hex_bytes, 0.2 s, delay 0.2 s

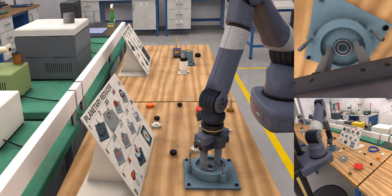R 188 615 982, 0 100 0, 81 0 58, 49. Base. Camera 655, -1 36 93, 100 3 0

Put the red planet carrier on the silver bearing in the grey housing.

8068056EE8008008008EA800800800
